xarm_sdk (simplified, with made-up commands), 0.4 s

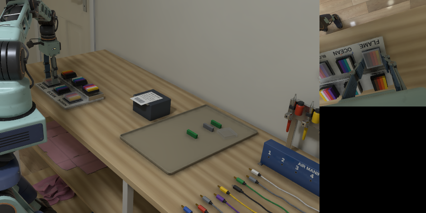R 379 589 808, 0 0 -100, -8 100 0, 55. Base. Camera -224 -1047 1533, 54 71 -45, 81 -58 6
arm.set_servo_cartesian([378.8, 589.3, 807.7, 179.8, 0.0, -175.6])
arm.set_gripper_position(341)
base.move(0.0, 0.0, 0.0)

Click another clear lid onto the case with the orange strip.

arm.set_servo_cartesian([378.8, 589.3, 807.7, 179.8, 0.1, -175.6])
arm.set_gripper_position(433)
